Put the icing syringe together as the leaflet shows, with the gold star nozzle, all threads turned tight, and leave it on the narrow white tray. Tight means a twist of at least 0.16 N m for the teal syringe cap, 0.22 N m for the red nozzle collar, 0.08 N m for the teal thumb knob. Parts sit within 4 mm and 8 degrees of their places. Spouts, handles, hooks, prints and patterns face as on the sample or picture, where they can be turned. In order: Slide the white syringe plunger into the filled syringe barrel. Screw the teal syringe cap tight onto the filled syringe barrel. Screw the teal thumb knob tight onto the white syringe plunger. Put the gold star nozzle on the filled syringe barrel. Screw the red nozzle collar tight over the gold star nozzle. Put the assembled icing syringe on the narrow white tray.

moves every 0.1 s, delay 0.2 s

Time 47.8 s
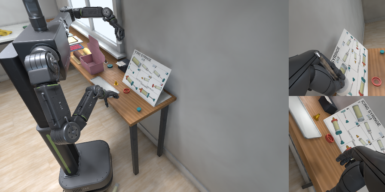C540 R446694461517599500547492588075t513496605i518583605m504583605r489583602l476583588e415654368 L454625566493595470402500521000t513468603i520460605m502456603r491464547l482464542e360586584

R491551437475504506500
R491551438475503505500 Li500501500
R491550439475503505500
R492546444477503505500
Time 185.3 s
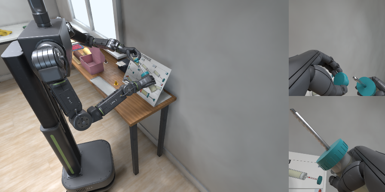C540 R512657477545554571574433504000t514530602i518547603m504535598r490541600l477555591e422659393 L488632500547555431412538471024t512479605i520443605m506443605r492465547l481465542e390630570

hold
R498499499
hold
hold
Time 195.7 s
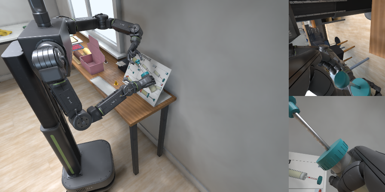C540 R512657477545554571574433503000t514530602i518547603m504535598r490541600l477554591e421659393 L490631493550559437584485553044t513489605i520432605m505433605r491466555l482467550e424595566

L498500500461453549500
L498500500461453549500
L498500500460453549500
L498501500460454550500
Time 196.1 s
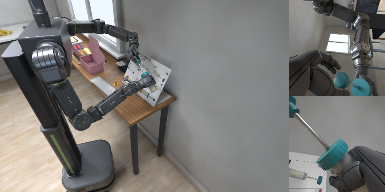C540 R512657477545554571574433503000t514530602i518547603m504535598r490541600l477554591e421659393 L490631493550559437537551577044t513489605i520432605m505433605r491466556l482467550e414604571

L497501499461454550500
L497501498461454550500
L496501498462454550500
L496501499463455548500e479563467
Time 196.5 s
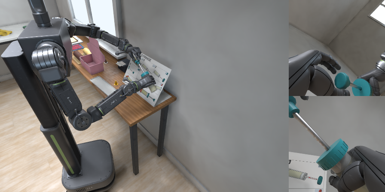C540 R512657477545554571574433503000t514530602i518547603m504535598r490541600l477554591e421659393 L491631493550559436464581547044t513489605i520432605m505433605r491466556l482467550e402614575

L495501500470463540500e490550467
L496500500478472529500e498534473
L497499499487483516500
hold
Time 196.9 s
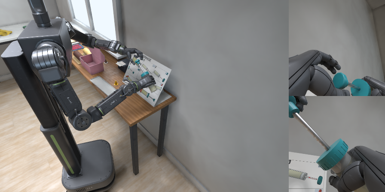C540 R512657477545554571574433503000t514530602i518547603m504535598r490541600l477554591e422659393 L490631493548560436417554487044t513489605i520432605m505433605r491466556l482467550e394632567

L498498499498497502500
hold
hold
hold
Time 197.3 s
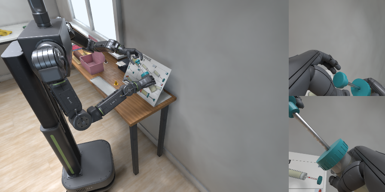C540 R512657477545554571574433503000t514530602i518547603m504535598r490541600l477554591e421659393 L490631493549559436413539469044t513489605i520432605m505433605r491466556l482467550e394637562

L499499500500501500500
L500499500499502500500
L501499501498503500500
L501498501497503500500t500497500i500503500m500503500
L500498501t500495500i500505500m500505500
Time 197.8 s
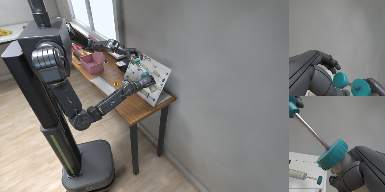C540 R512657477545554571574433503000t514530602i518547603m504535598r490541600l477554591e421659393 L490631493549559436413539469044t513489605i520432605m505433605r491466556l482467550e394637563

Lt500495500i500505500m500505500
Lt500495500i500505500m500505500
Lt500496500i500505500m500505500
Lt500496500i500505500m500505500
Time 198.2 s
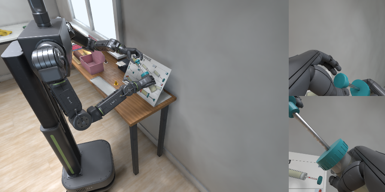C540 R512657477545554571574433503000t514530602i518547603m504535598r490541600l477554591e421659393 L490631494547558433412538471037t513486605i520436605m505436605r491466556l482467550e394636564

Lt500500499i500505500m500505500
Lt500501500i500505500m500505500
Li500505500m500500499
Li500506500
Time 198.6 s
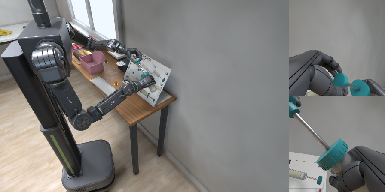C540 R512657477545554571574433503000t514530602i518547603m504535598r490541600l477554591e421659393 L490631494547557433412538471028t513483605i520443605m505442606r491466556l482467550e394636564

Lt500496499i499501499m500502499
Lt500491498i499503498m500505499r500500499l501500499
L499499499501501499500t501489498m500506499r500500497l501500498
L498499499505506493500i499505499
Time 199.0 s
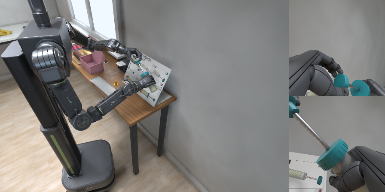C540 R512657477545554571574433503000t514530602i518547603m504535598r490541600l477554591e421659393 L490631494547557433412538471027t513484605i520446606m505443605r491466556l482467550e394636564

L498499499510512485500t501489498m500506499l501500498
L498500499519523473500t500489498r500500498l500500498
L498500498527532463500r500500498
L498500499532538455500t499488498i499506499m500505498r500500498l500500498
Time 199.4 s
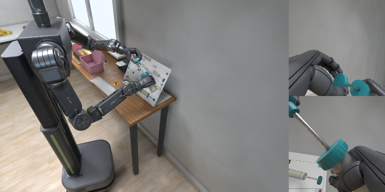C540 R512657477545554571574433503000t514530602i518547603m504535598r490541600l477554591e421659393 L490631494547558433413544477025t514483604i520446605m505445605r491466553l482467548e394634565

L498500500534541452500t500486497i499506498m500506497r500500498e529441523
L498501501535542451500t500485497i499507498r500500498l500499498
L497502501536543451500t500484497m500507498r500499498
R498498499500500500500 L496502501536543452500r500499498l500499498
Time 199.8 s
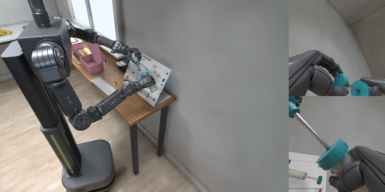C540 R512657477545554571574433503000t514530602i518547603m504535598r490541600l477554591e422659393 L490631493548557434442578525024t513483604i520446605m505445605r492466551l482467546e398620573

L497502500536543452500
L498502500536543452500
L499502500537543451500
L499501500537543451500m499508497r500499499l500499499
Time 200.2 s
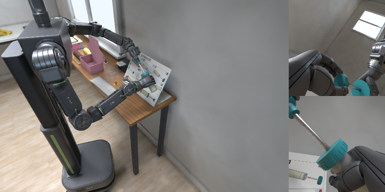C540 R512657477545554571574433503000t514530602i518547603m504535598r490541600l477554591e421659393 L490631494549557434499576565024t513482605i520446605m506445605r492466548l482466544e409608574

L500501500537543451500
L500500499537543451500
L500500499536543451500
L501499499536542451500e520466487
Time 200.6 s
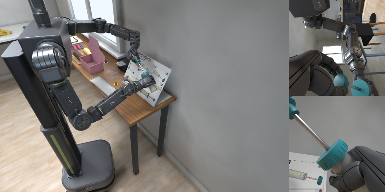C540 R512657477545554571574433503000t514530602i518547603m504535598r490541600l477554591e421659393 L490632494549557433564529571024t513482605i520446605m505445605r492465548l482465543e420600569

L501499499536542451500
L501498499536542450500
L501498499536543450500
L501497499536543450500
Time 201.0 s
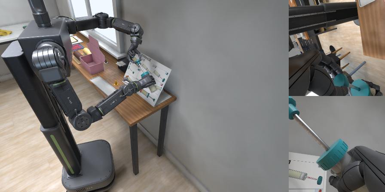C540 R512657477545554571574433503000t514530602i518547603m504535598r490541600l477554591e421659393 L490632494548557433587464532024t513482605i520446605m505445605r492465547l481465542e426590565

L501497498536542450500
L500497498535542451500
L500497498535542451500e494482503
L499497498535542451500
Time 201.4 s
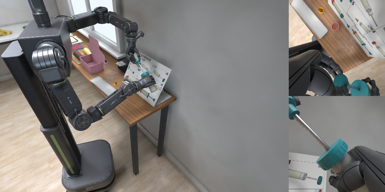C540 R512657477545553572574433503000t514530602i518547603m504535598r490541600l477554591e421659393 L490632495548557433555421472024t513482605i520446605m505445605r492465547l481465542e426581565

L499497498533540453500
L498497497524529466500
L498498497513517480500
L499499498505506492500t499485496i500506498m500508496r500499500
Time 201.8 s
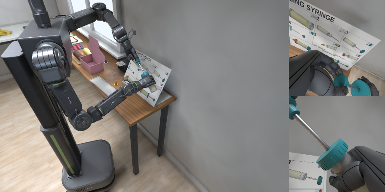C540 R512657477545553572574433503000t514530602i518547603m504535598r490541600l477554591e421659393 L491632495547557433487429431024t513482605i520446605m505445605r492465547l481465542e424577567

Lt499488497i500505498m500507497
Lt498490498i500504499m500506498
Lt499490498m500506498
L499499499502503497500t500495499i500502500m500503499
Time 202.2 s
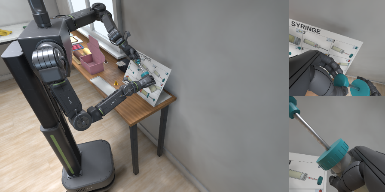C540 R512657477545553572574433503000t514530602i518547603m504535598r490541600l477554591e421659393 L491631494547557433458448426024t512482604i520446605m505445605r492464547l481465542e423578568

L498499499506507492500t501500500i500501500m500501500
L498499500507508491500t500501500i500499500m500499500
L498499500503504495500t500501500i500498500m500498500
L499499499496496505500t500501500i500497500m500497500
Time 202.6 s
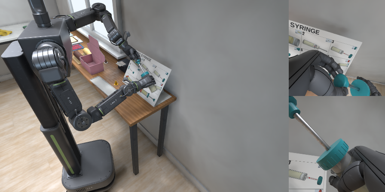C540 R512657477545553572574433503000t514530602i518547603m504535598r490541600l477554591e421659393 L491631494547557433455450426026t512483604i521446606m505445605r492464547l481465542e422578568

L499500499489487515500t500502500i500497500m500497500
L500500500481476527500t500507500i500489500m500491500r500502502l500501503
L499501500473467538500t500505500m500491500r500501503l500501502
L498500500467460546500t500503500i499492500r500502505l501502504e511499490
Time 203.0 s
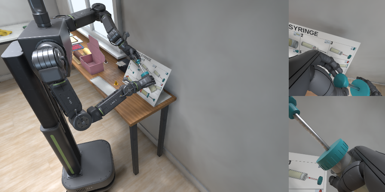C540 R512657477545553572574433503000t514530602i518547603m504535598r490541600l477554591e421659393 L491631494547557433453452426029t513485605i521443606m505442605r492464547l481465542e422578568

L498500499464457550500r500501504l500501502
L497499499463456552500l501502503
L497499499462456552500t500499500r500500502l501501502
L497499498462456552500r500500502l501501502
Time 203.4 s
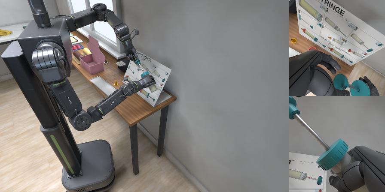C540 R512657477545553572574433503000t514530602i518547603m504535598r490541600l477554591e421659393 L491632495548557433505422437044t513490605i520433606m505433605r492466551l482467546e425578565

L497499498462456552500
L497499498462456552500r500500502l500500501
L497499499462455552500
L497499499462455552500
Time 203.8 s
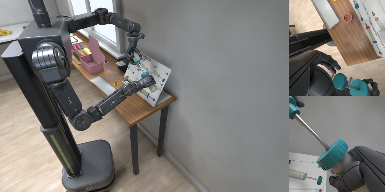C540 R512657477545554572574433503000t514530602i518547603m504535598r490541600l477554591e421659393 L490632494548557434575434499044t513489605i520432606m505433605r492466554l483468549e427585564

L497499499462455552500l500499501
L498499499462456552500e477532513
L498499499462456552500
L498499499462456552500
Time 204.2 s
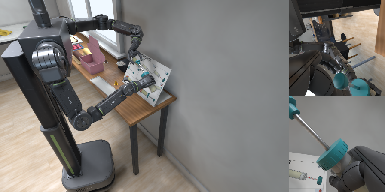C540 R512657477545554572574433503000t514530602i518547603m504535598r490541600l477554591e421659393 L490632494549558434582496557044t513489605i520432606m505433605r492466556l482468549e423596567

L498499499462455552500
R499499499 L498499499462455552500
L498499499462455552500
L498499499463455552500
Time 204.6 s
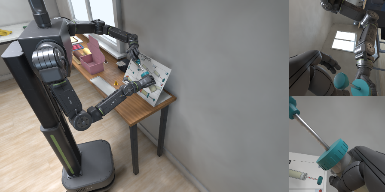C540 R512657477545554572574433503000t514530602i518547603m504535598r490541600l477554591e421660393 L490631494548558434531560574044t513489605i520432606m505433605r492466556l482467550e414605572

L498500498463455552500
L498500498463455553500
L498501499463456553500e470567470
L497501500467460547500
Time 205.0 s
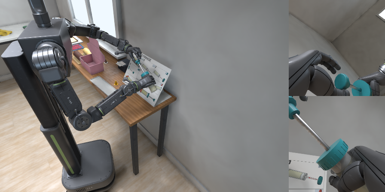C540 R512657477545554572574433503000t514530602i518547603m504535598r490541600l477554591e422660393 L491631493548557433457581539044t513489605i520432606m505432605r492466556l482467550e401615575

L497501501474468536500
L497500501484478523500
L498499501492488512500
hold
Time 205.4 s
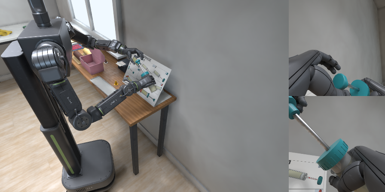C540 R512657477545554572574433503000t514530602i518547603m504535598r490541600l477554591e421659393 L491631493546557432414549483044t513489605i520432606m505432605r492466556l482467550e394634565

hold
hold
hold
hold
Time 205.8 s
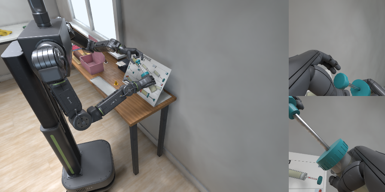C540 R512657477545554572574433503000t514530602i518547603m504535598r490541600l477554591e421659393 L491631494547558433412537471044t513489605i520432606m505432605r492466556l482467550e394638562

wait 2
L499499500
Lt500497500i500503500m500503500
Lt500495500i500505500m500505500
Lt500495500i500505500m500505500
L499499499t500495500i500506500m500505500
Lt500496500i500506500m500505500
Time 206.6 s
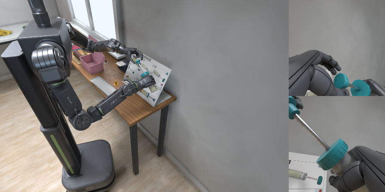C540 R512657477545554572574433503000t514530602i518547603m504535598r490541600l477554591e421659393 L491631494547558433412538471039t513487605i520435606m505435605r492466556l482467550e394638562

Lt500496500i500506500m500505500
Lt500495500i500506500m500505500
Lt500501500i500506500m500505500
Lt500498500i500502500m500501500
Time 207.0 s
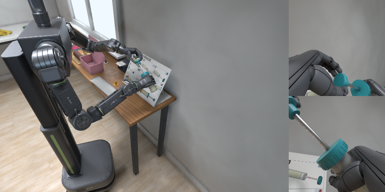C540 R512657477545554572575433503000t514530602i518547603m504535598r490541600l477554591e421659393 L491631494547558433412538471027t513482605i520443606m505442605r492466556l482467550e394638562

Lt501491498i500503499m500502499r500500499
Lt501484496i499505498m500504498r500500497l500500498
Lt501482495i499507497m500506497
L499499499501501499500t501484496i499508497m500507497l501500498
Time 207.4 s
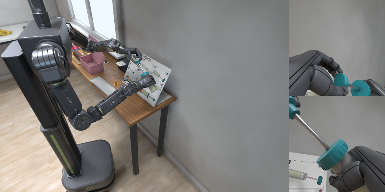C540 R512657477545553572574433503000t514530602i518547603m504535598r490541600l477554591e421659393 L491631494547558433412538471026t513482605i520445606m505443606r492466556l482467550e394638562

L499499499505506494500i499509497m500508497r500500498l501500498
L498499499511512486500i499509498r500500498
L498499499520523474500t501484496r500500498l500500498
L498500498527533463500
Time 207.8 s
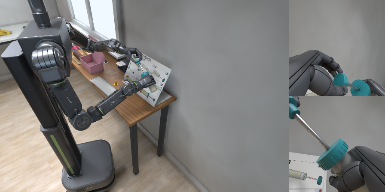C540 R512657477545554572575433503000t514530602i518547603m504535598r490541600l477554591e421659393 L491631494547558433413541475023t513480604i520445605m505443605r492466552l483467547e394637562

L498500499532539455500r500500498l500500498
L498500501533542452500e532431527
L498501503534542451500
Rt500521491i499492497l501499500 L497502502535543452500r499499498l500499499
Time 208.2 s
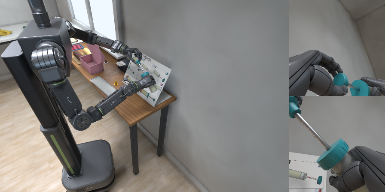C540 R512657477545553572575434503000t514530602i518547603m504535598r490541600l477554591e421659393 L491631493547559434429570512023t513480604i520445605m505443605r492466550l482467545e396625571

L496503501536544452500
L496502500537544452500
L497502500537544451500
L498502500537544451500r500499499l500499499e538469483
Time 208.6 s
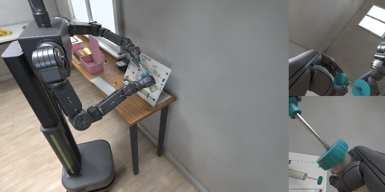C540 R512657477545554572575433503000t514531601i517547603m504535598r490541600l477554591e421659393 L490631494548557434499576565023t513480604i520445606m505443605r491466548l482466544e407609575

L499501500537544451500
L500501500536543452500
L500500500536543452500
L500500500536543452500
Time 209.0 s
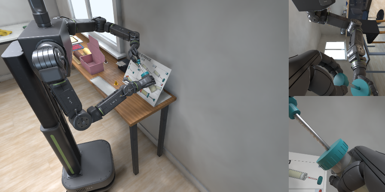C540 R512657477545554571574433503000t514531601i517547603m504535598r490541600l477555591e421659393 L490632494548557434564528571023t513480604i520445606m505443605r491465547l482465543e418599570

L500499500536543451500
L500498500536543451500
L500498500536542451500e507466493
L500498500536542451500
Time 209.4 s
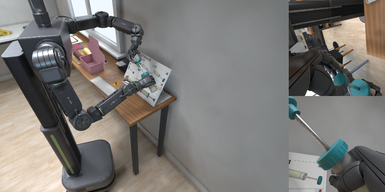C540 R512657477545553571574433503000t514531601i517547603m504535598r490541600l477555591e421659393 L490632494548557433588463531023t513480604i520445606m505443605r492465547l482465543e426590565

L500498500535542451500
L500498500535542451500
L500498500535542452500
L500498499535542451500
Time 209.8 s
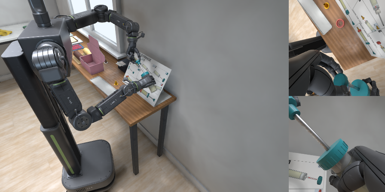C540 R512657477545553571574433503000t514531601i517547603m504535598r490541600l477554591e421659393 L491632494548557433555421472023t513480604i520445606m505443605r492465547l482465543e427579564

L500497499535543451500e493486503
L499497498533541453500
L498497498524529466500
L498498498514516481500
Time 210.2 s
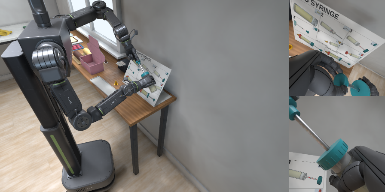C540 R512657477545554571574433503000t514531601i517547603m504535598r490541600l477554591e421659393 L491632495547557433487429430023t513480604i520445606m505443605r492465547l482465543e425574565

hold
hold
L499499499
hold
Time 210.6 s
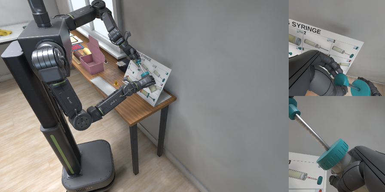C540 R512657477545554571574433503000t514531601i517547603m504535598r490541600l477554591e421659393 L491631494547558433458448425023t513480604i520445606m505443605r492465547l482465543e423573566

L499499499502503497500t501492499i499505499m500504499
L499499500506507491500t500501500i500501500m500501500
Rt499520493m500498499r500499500l499499500 L499499500506508491500i500499500m500499500
L498499499503504495500t500501500i500498500m500498500
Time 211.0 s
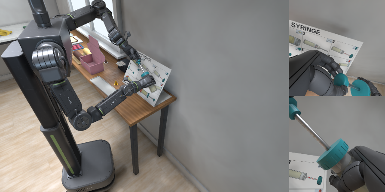C540 R512657477545553572574433503000t514531601i517547603m504535598r490541600l477554591e421659393 L491631494547558433457449426024t513481605i520445606m505443605r492465547l482465543e423573566

L498499499496496505500t500501500i500497500m500497500
Rt500521491m500499499 L499500500489486515500t500502500i500497500m500497500
L499500500481476527500t500507500i500490500m500492500r500501503l500501502
L499500500473467538500i500490500l501502503
